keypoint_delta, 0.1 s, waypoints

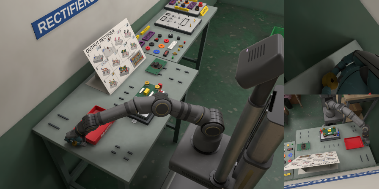R -329 1030 682, 0 100 0, -97 0 25, 13, tips 14 20 90, 15 55 91, 6 37 61. Base. Camera 1032, 0 71 71, 100 0 0

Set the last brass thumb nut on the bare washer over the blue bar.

R494459515488499506513500494t500507498i501492497m500500496 B500500500
